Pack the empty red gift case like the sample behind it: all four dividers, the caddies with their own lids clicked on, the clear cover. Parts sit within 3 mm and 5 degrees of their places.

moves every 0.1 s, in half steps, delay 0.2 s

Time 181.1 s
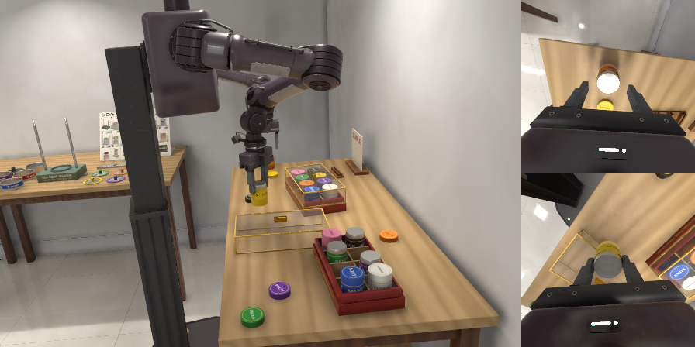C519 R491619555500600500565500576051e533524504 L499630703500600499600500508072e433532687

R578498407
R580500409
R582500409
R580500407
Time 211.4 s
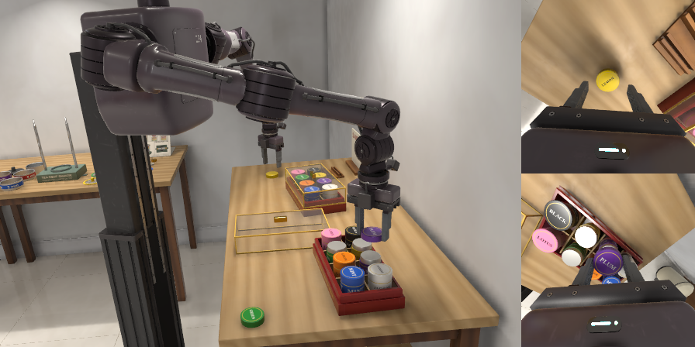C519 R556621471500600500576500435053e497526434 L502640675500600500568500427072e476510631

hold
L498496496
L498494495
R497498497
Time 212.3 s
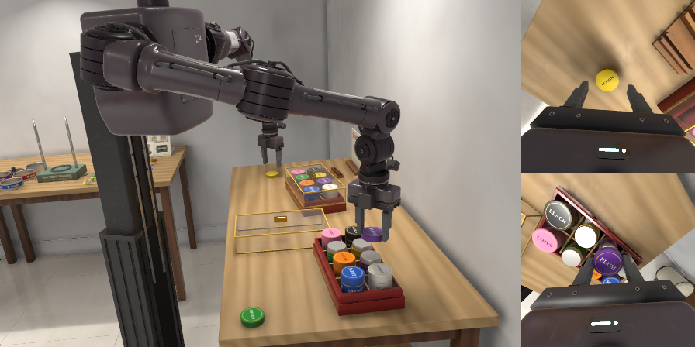C519 R556621471500600500576500435053e497526434 L502640674500600500568500427072e476510631

R489548490 L494528496500504500500
R494544492 L496526495e529530487
R494536496 L497524497e521530489
R495526498 L495522498e514530492
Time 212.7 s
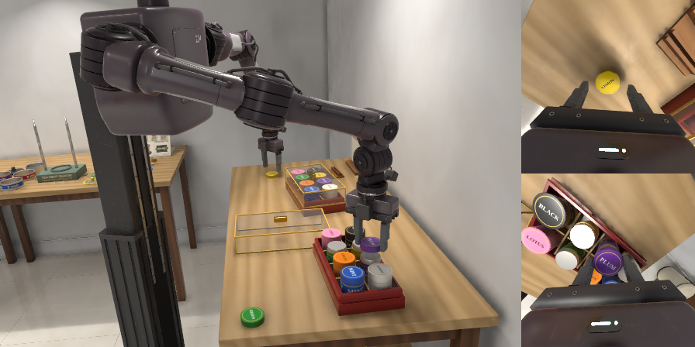C519 R555628469500600500576500435053e496530435 L502644674500600500567500426072e480513630

R497514499 L496520500
R497506499500500500510 L497518499499502498460
L498510496499502498460
L499502498500500500460
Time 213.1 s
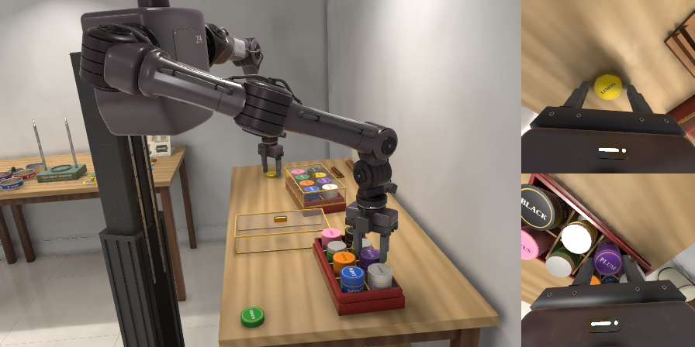C519 R555635469500600500576500435053e495533437 L501650674500600500567500426072e484518628

L499498498500500500460
L499496498500500500460
L499496498502500499490
R495496498 L497496499502500499490
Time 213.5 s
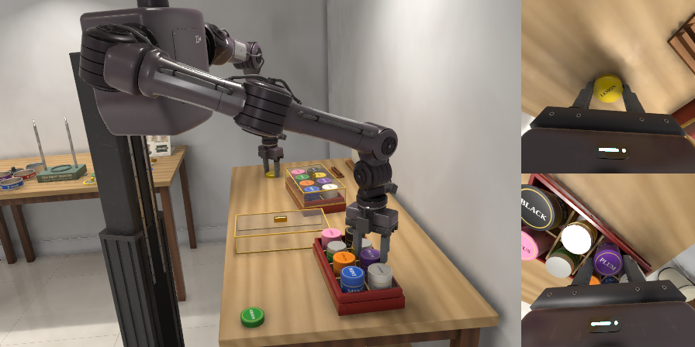C519 R555635469500600500576500435062e495534438 L501651674500600499566499425053e485521627

R495484498 L497498497500500500490
R497470499 L497498497
R497474499
R497484499500500500467
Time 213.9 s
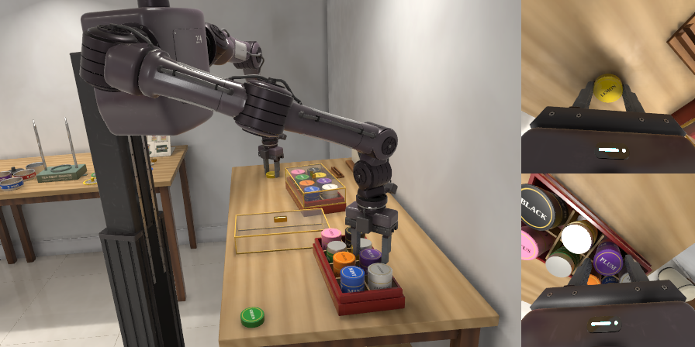C519 R555634469500600499576500435063e495533437 L502651674500600500566500425053e484520627

hold
hold
R496498500
hold
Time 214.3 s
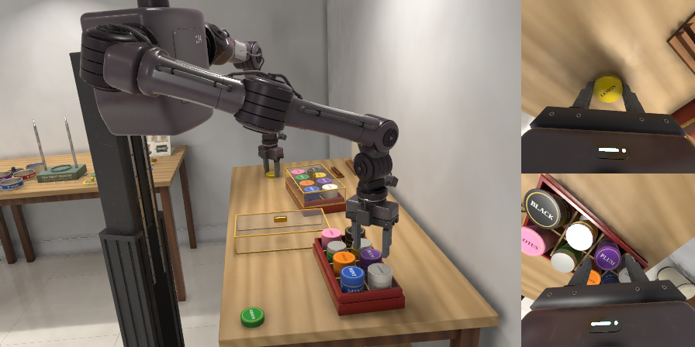C519 R555630469500600499576500435062e496531436 L502651674500600500566500425053e484520627

hold
R497500497 L497490499
R497508497 L499460498
R497518497 L500426491500502500500
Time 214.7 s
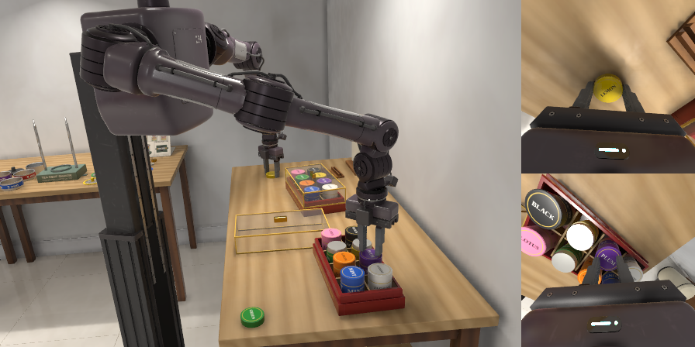C519 R555630469500600499576500435030e496531436 L502651674500600500566500425053e484520627

R495520498e499508518 L504408465500506500500e436416524
R495524498e499510522 L511406436500512500500
R495528498e496512521 L524422411500520500500
R495528498e496512517 L533448392498524501500
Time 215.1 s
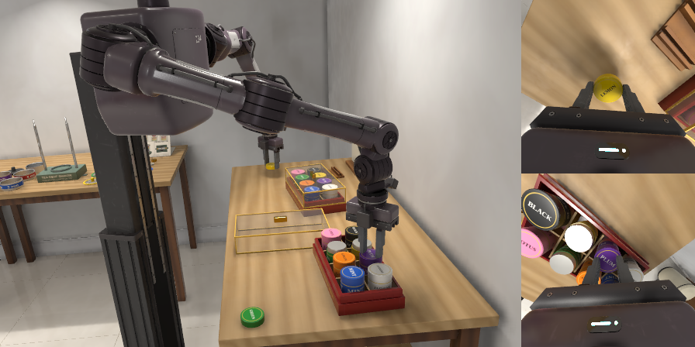C519 R555632469500600499576500435030e496532437 L502638671501600500565500424053e475507631

L534472383499526503500
R495522498 L534486378499526503500
R492490497 L534494378500526500500
R483458492500500500540 L534496378500526500500
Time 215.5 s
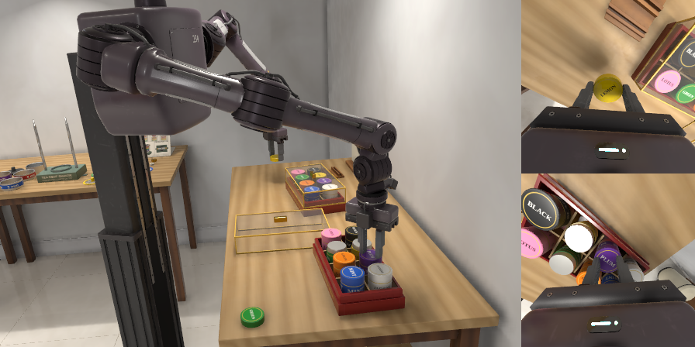C519 R555632469500600500576500435030e496532438 L508626649500600500551500414053e466496632

R455444482502498499540 L528494385498524501500
R420450472501496497540 L523492392499522498500
R394468463499494498539 L522492390499524498500
R386486458500494500500e451492408 L526494384500526500500
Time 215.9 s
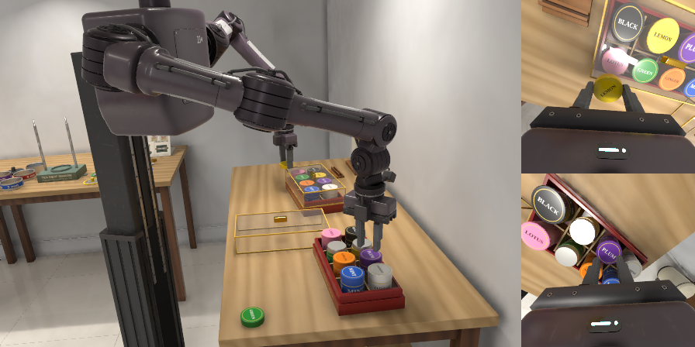C519 R551625468500600500576500435033e495529428 L516625623499600500533500406053e468497632

R381498458501492502500 L530496380500526500500
R383500457501492502500 L534498378500526500500
R380500456501492502500 L533496381500526500500
R380500456501492502500 L530494380500526500500
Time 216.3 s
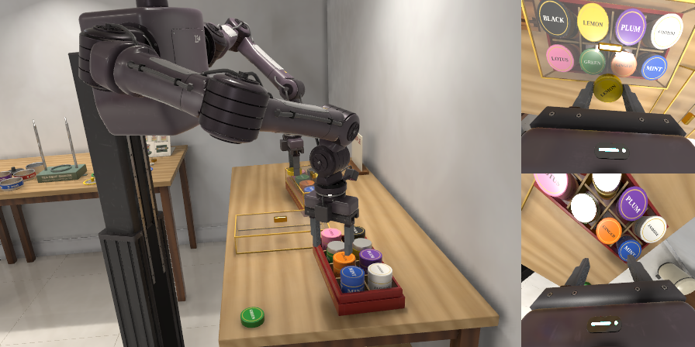C519 R527621459501600500579499439073e483527405 L522624598500600500514500401053e477504631

R379500457500494500500e426490441 L529494381500526500500e578558459
R379502457500494500500 L529496381500526500500e584554448
R396526462501494502500 L531496382499526498500
R417560469501494502500 L530496380500526500500
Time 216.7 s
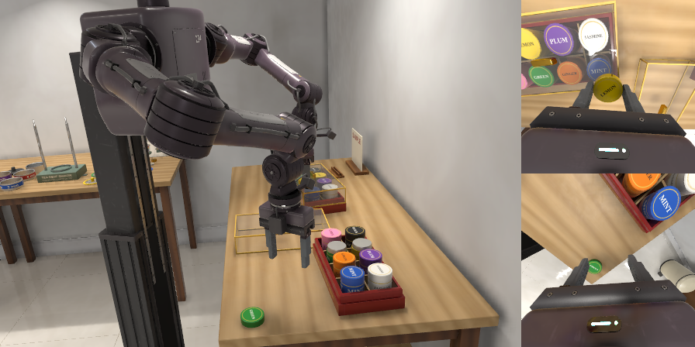C519 R501621449501600500582499443072e466526390 L529623571500600500494500400053e492517624

R445576480 L532494379500526500500
R474576490 L530496380500526500500e577530407
R492552497 L529496381500526500500e576512399
L530494380499526498500e572494390
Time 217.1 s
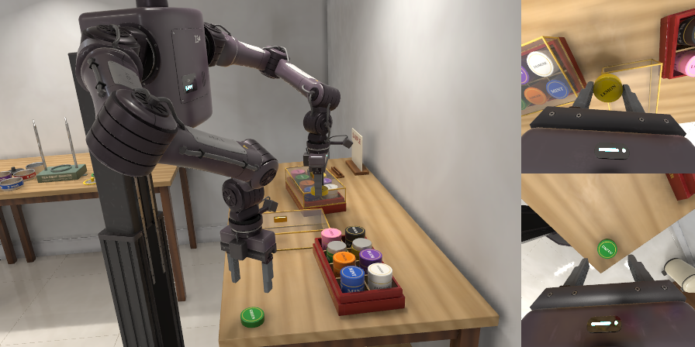C519 R483632443500600500584500446072e452529383 L537622545500600500474500403053e509528609

R498500501 L529494381500526500500e565480384
R496498500 L529494382500526500500e552482379
L530494380499526498500e535494380
L529494381497526499500e523500377
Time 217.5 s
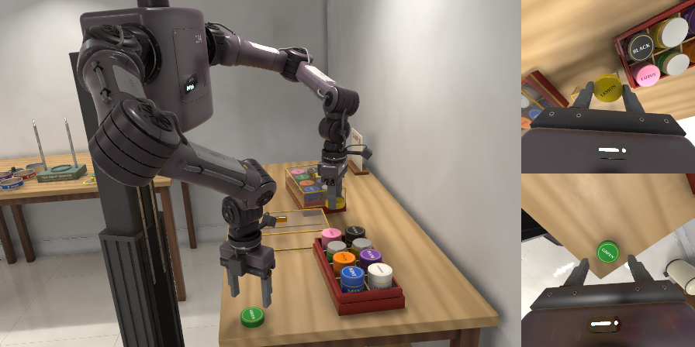C519 R483639442500600500585500447072e452532384 L544621518500600500455500411053e525528585

L525496397500522500500
L520496417499518498500
L511496450497512499500
L502496484
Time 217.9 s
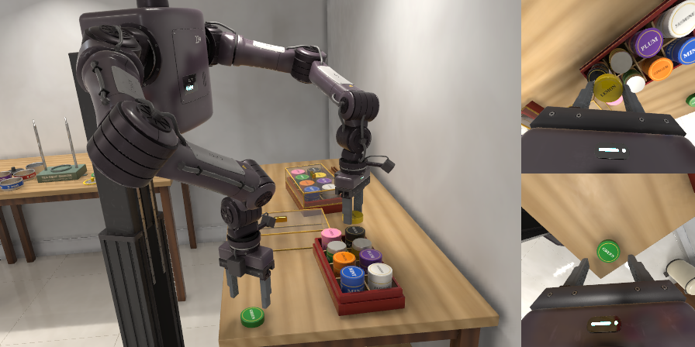C519 R482639442500600500584500446072e452532384 L551621493499600501439500421053e531526559

L499498503
hold
hold
hold
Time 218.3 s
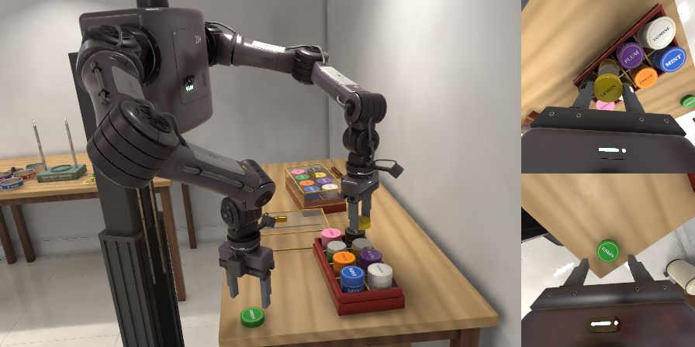C519 R482639442500600500584500446072e452532384 L552620486500600500435500424053e530526552

hold
R500500504 L495500504
L496500506
hold
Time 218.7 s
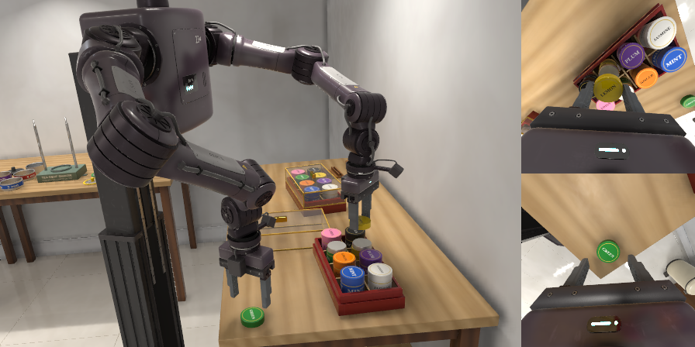C519 R482639442500600500584500447072e452532384 L552620486500600500435500424053e530526552

hold
R498498501
R498502501 L500504500
R498514501 L502524495
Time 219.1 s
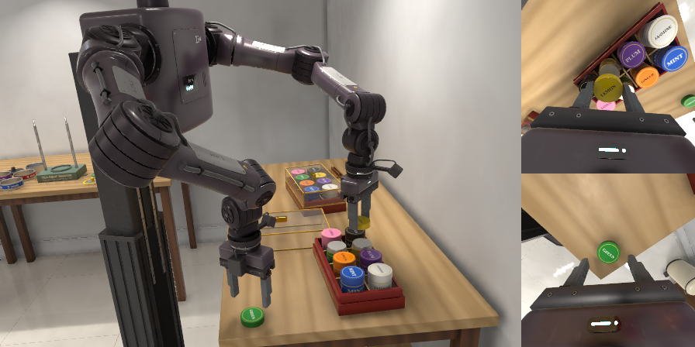C519 R482639442500600500584500446072e452532384 L552621487500600500435500424053e530526553

R498526501 L505542491
R500530500500502500500 L506548493
R500528500 L503544497500502500500
R499526503 L500534500
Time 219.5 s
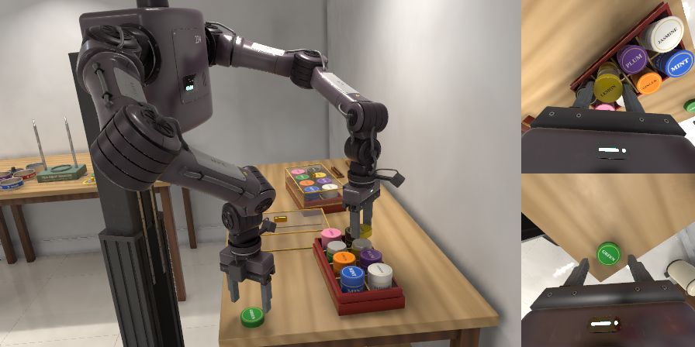C519 R482643442500600500584500446072e453533385 L553627485500600500435499424053e530529550

R499524503 L497524503499500498500
R499522503e513508510 L497514503
R499518503499500498460 L499506503500500500510
R500510500497500499460
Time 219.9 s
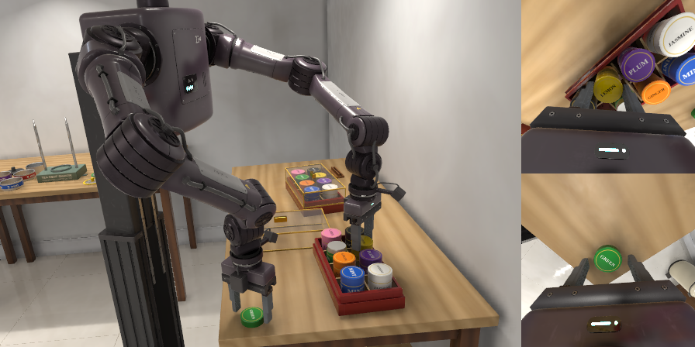C519 R482649442500600500584500446072e453536386 L553634485500600500435500424053e528533546

R498502501500500500460
hold
hold
R499498503498500501460
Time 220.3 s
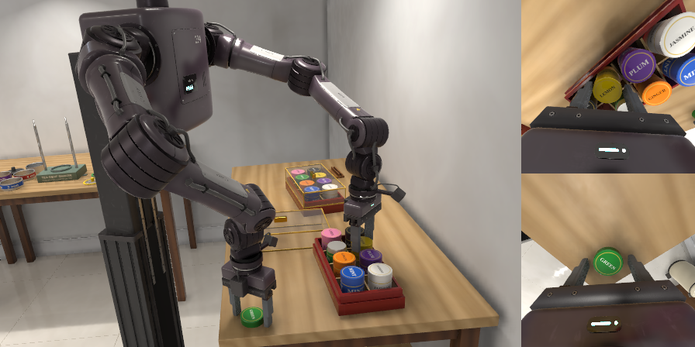C519 R482651442500600500584500446070e454537387 L554635484500600500434500425063e528533546

R499498503498500501490
R499498503500500500490
R498498501500500500490 L499494503
L499480503
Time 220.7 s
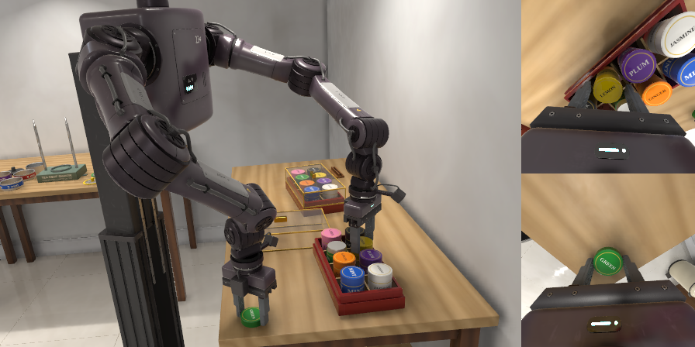C519 R483651442500600500584500446053e455537387 L554635484500600500434500424063e528533546

L497472503
L497476503
L497486503500500500467
hold
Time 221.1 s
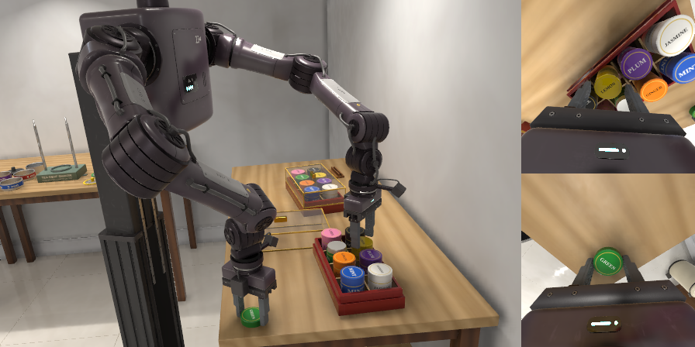C519 R483651442500600500584500446053e455537387 L554631485500600500435500424063e528532547

hold
hold
hold
hold
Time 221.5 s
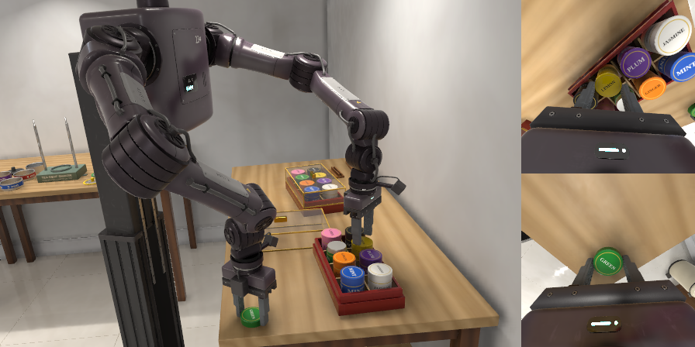C519 R483651442500600500584500446053e455537387 L554630485500600500435500424042e529531548

L497502503
L497510503
L499518503
L499522503
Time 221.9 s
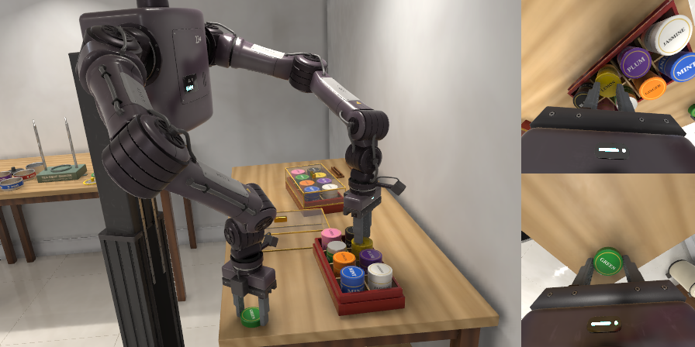C519 R483651442500600500584500446053e455537387 L554631485500600500435500424030e529531548

L497524503
L497526503
L498526501
hold
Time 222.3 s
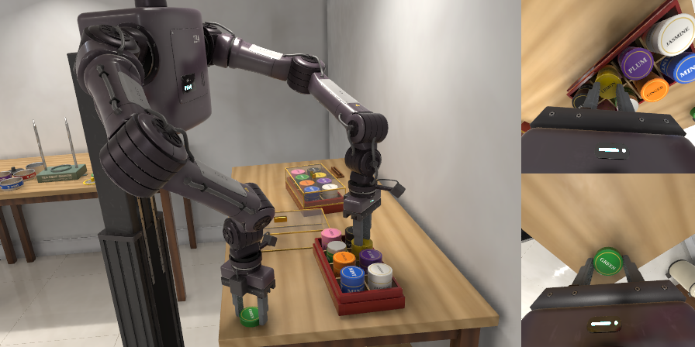C519 R482651442500600500584500446053e455537387 L554632485500600500435500424030e528532547

R506492504 L497516503
R516466511500502500500 L495486504
R529446522 L485458515500494500510
R550444544500504500500 L459446542499482498500
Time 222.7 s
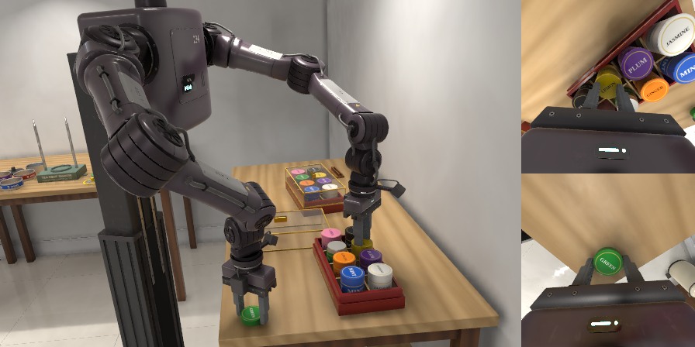C519 R483650443500600500584500446053e455537388 L553632485500600500435500424030e528532546

R570448565500506500500 L430458570497472499500e508484593
R580454574500506500500 L418478586498466501500e501482593
R586460572500506500500 L416494587500464500500e492494586
R586464567498506501500 L417502584501464502500e483506586
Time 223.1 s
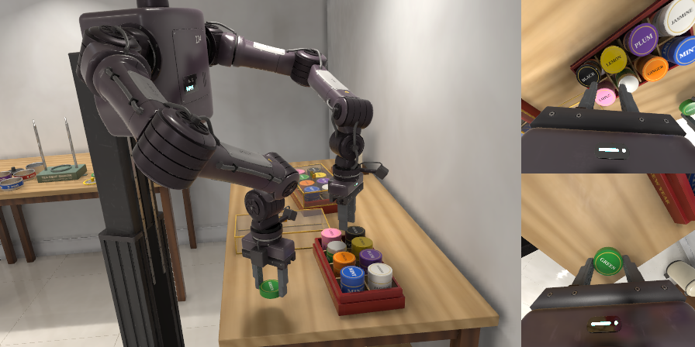C519 R496638452500600500582500443053e464536392 L543623495500600499447500415040e530529560

R587462565499506498500 L415500581501464502500e477508582
R585462565499506498500e567482573 L415500581500464500500e472504580
R583464566500506500500e570466581 L414500583500466500500
R584464568500504500500e564462586 L414500583501466502500
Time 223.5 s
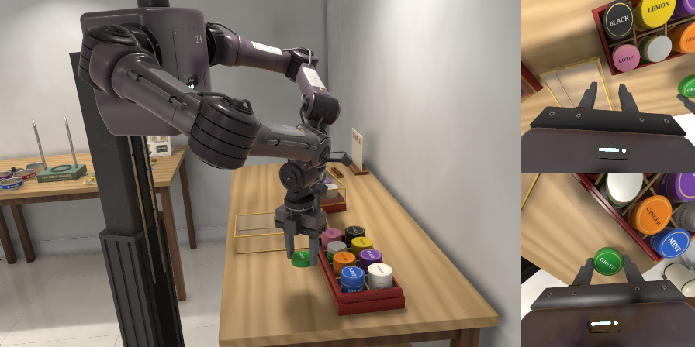C519 R516630468500600500579500439053e480536406 L525623513500600499472500404040e527528581

R578464564499504498500e556458587 L422506576501466502500
R564470553501504497500e538470573 L440520557500474500500
R548478534502504499500e521486552 L460526537500484500500
R521490513e510494528 L480514515
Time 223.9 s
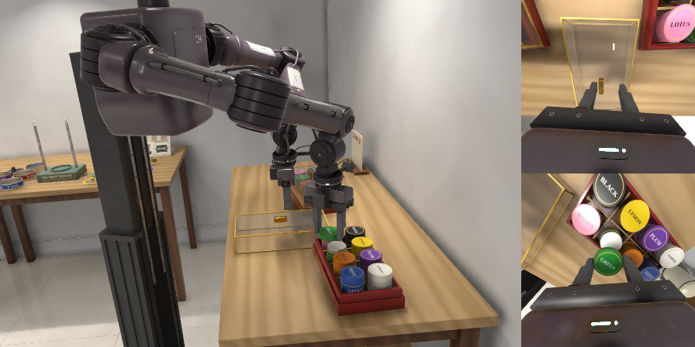C519 R534622482500600499577499436053e494528424 L508624531500600499498499400040e518529598

hold
R498500496
hold
hold
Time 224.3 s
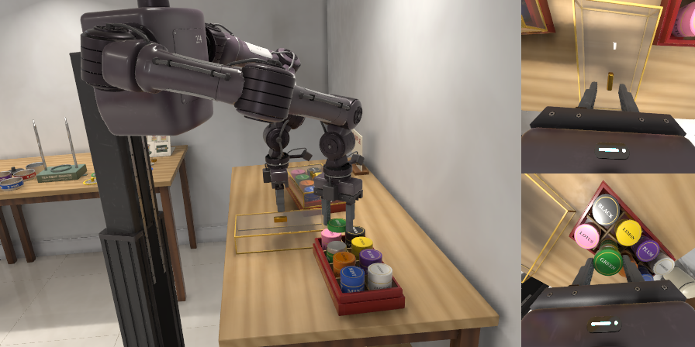C519 R538621485500600500576500435053e496525431 L504627534500600499502499400040e514530603

R496498500 L498500501
hold
R495514493 L497506497
R491534489 L496516495
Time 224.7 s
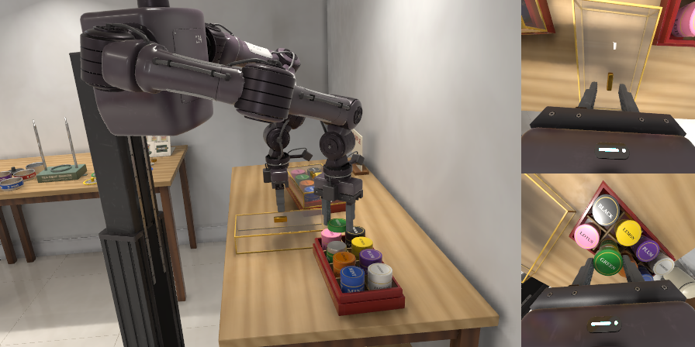C519 R538621486500600500576500435053e496525431 L505627534500600499502499400040e514529603

R488546488 L496524495
R492546492499498498500 L496524495
R494540496 L496522495
R495530498 L497520497
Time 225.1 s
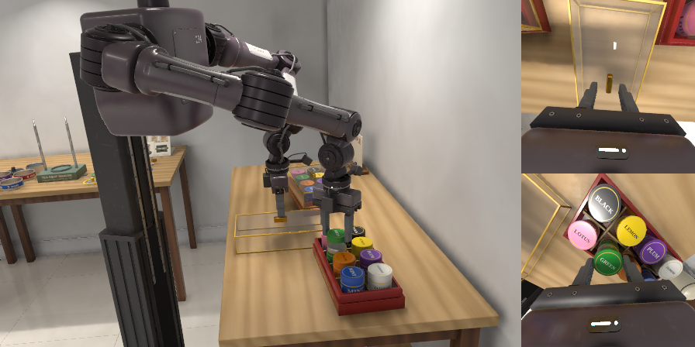C519 R537628484500600500576500435053e495529431 L504631534500600499502499400040e514531602

R497518499 L496518500
R497510499500500500510 L497518499502500499460
L497512497
L497504499500500500500
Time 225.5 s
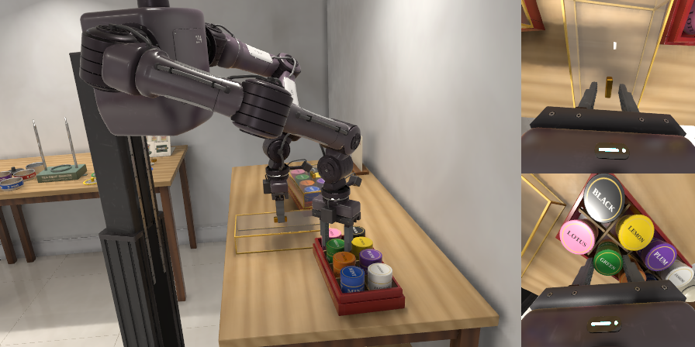C519 R537635484500600499577499436053e495532432 L504636533500600500502500400040e514533601

L500500500
hold
hold
hold
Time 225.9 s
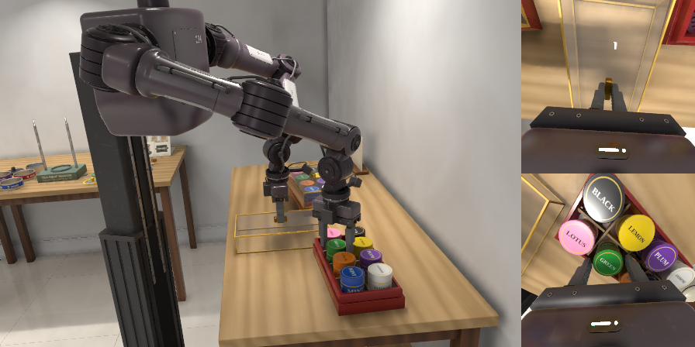C519 R537635484500600499577500436063e495533433 L504637533500600500502500400012e514534600

R497488499
R497474499
R497472499
R497482499500500500467
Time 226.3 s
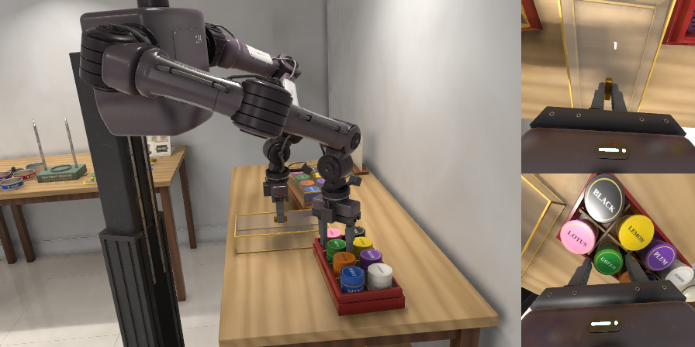C519 R537633484500600499577499436063e495532432 L504637533500600500502500400012e514534600

R499490498
hold
hold
hold
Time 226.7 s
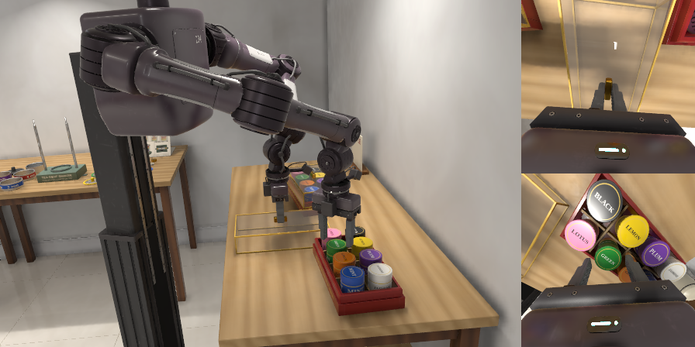C519 R537630484500600499577499436062e495530431 L504637533500600500502500400012e514534600

hold
hold
R497506499
R497516499
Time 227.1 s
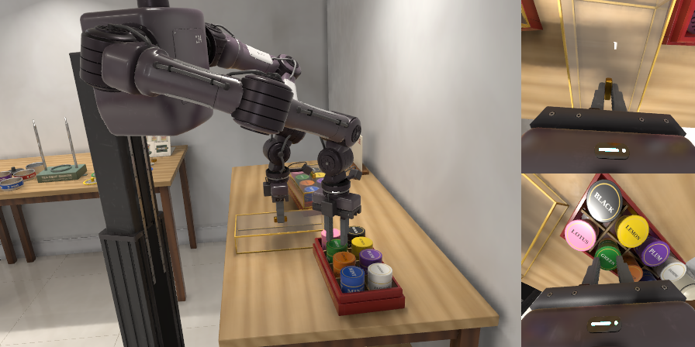C519 R537630484500600499577499436030e495530431 L504637533500600500502500400012e514534600

R497522497
R497522497
R497524497
R497526497
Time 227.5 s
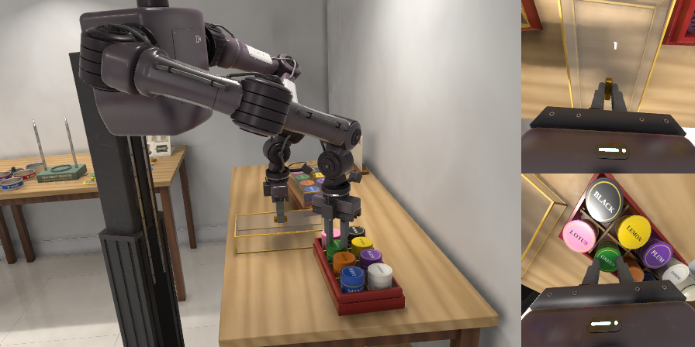C519 R537632484500600499577499436030e495531432 L504637533500600500502500400012e514534600

hold
L501498497
R494502496 L503472497
R490470493500500500540 L504436494500498500500
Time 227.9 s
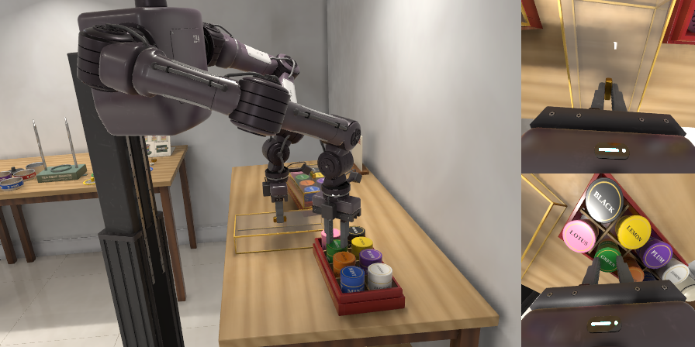C519 R537632484500600499577499436030e495532433 L503637533500600500502500400012e514534600

R465452476502500499540e493472449 L512408482500486500500
R430454450502500499540 L519400463500470500500e532460473
R407476432500500500539 L527422447500458500500e544460450
R404496426 L536454438502454499500e547462438
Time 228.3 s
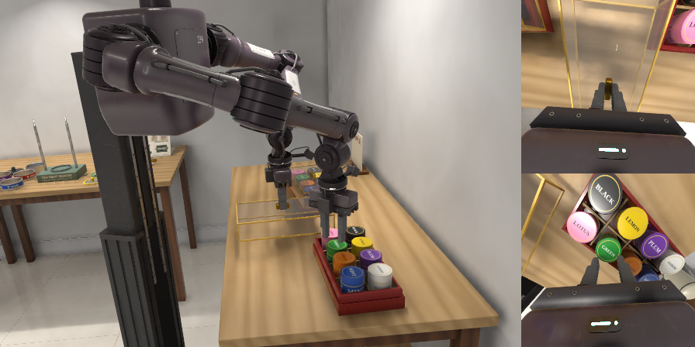C519 R533626480500600500577500436041e494529426 L507623531500600499511499401012e516530600

R405506428 L543478438502452499500e543466433
R406508430 L545490439500452500500e537466434
R417506440 L544496441500452500500e531468436
R432504453 L544496441499452498500e522484436
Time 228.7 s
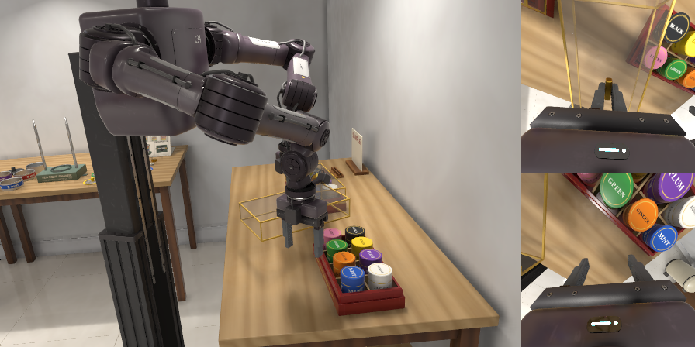C519 R512625464500600500577500436072e483527406 L515614518500600500545500411012e525522588

R457502471 L542496442499450498500e515500443
L542496440499450498500e513498444
R498500501 L542496442500452500500e512490438
R499500503 L545496443500452500500e509494440
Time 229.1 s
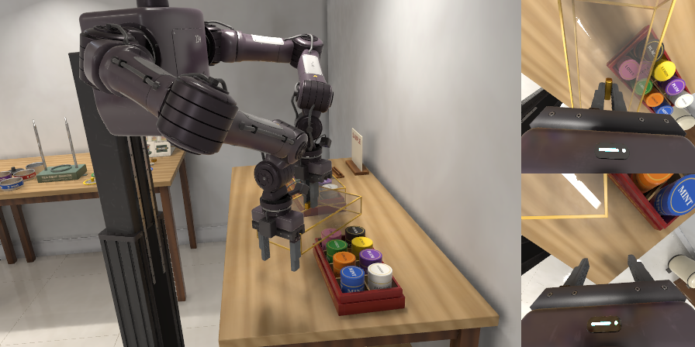C519 R500626455500600500577500436072e472526394 L525614504500600500575500434012e530519574

L544496441499450498500e504504439
L542496440499452498500e500510441
L542496440498452501500e498512440
L542496442498452501500e495510439
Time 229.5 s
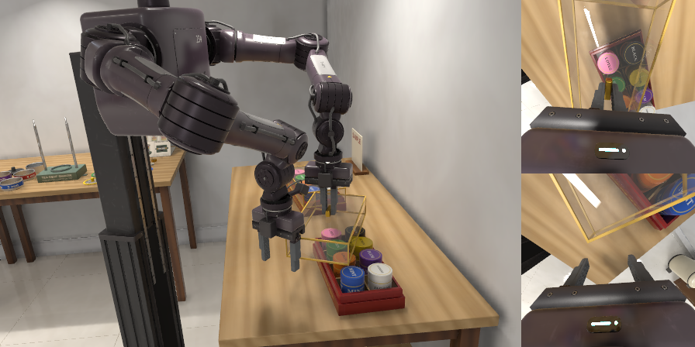C519 R500626455500600500577500436072e472526394 L535614491500600500595500467012e532518561

L537496449499458498500
L529496461499466498500
L516496478500478500500
hold
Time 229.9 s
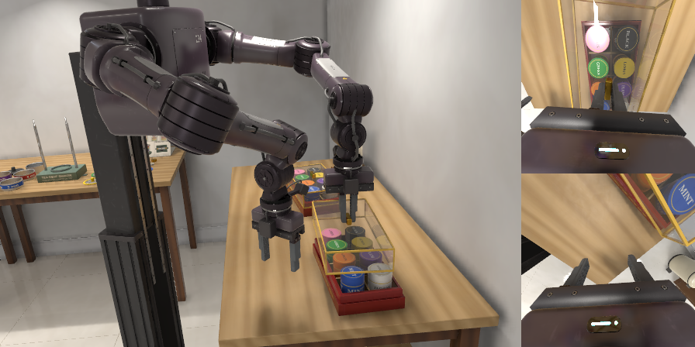C519 R500626455500600500577500436072e472526394 L544614479500600500600500501012e531520548

L499496503
hold
hold
hold
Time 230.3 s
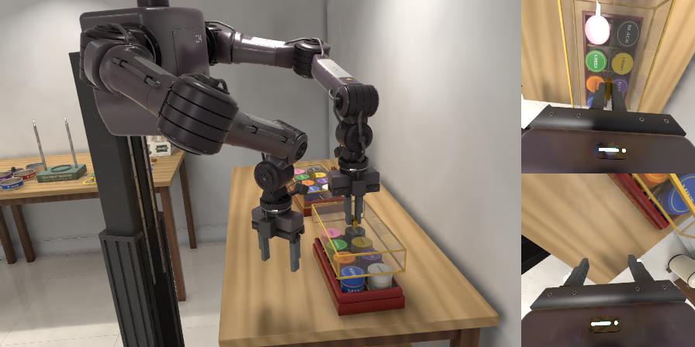C519 R500626455500600500577500436072e472526394 L546614477500600500600500508012e531521545

L497522499
L499544498
L497550499
L498540501499498498500
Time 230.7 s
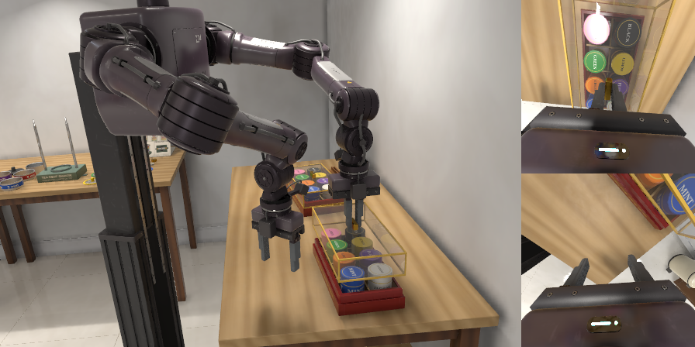C519 R500626455500600500577500436072e472526394 L546618477500600500600500508012e530522544

L497536503
L497530503
L499518503
L498506501500500500520
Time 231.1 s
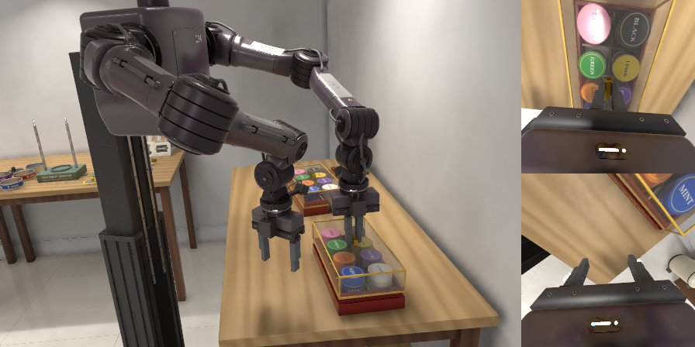C519 R500626455500600500577500436072e472526394 L546628476500600500600500508012e528527542

hold
L497498503
hold
hold
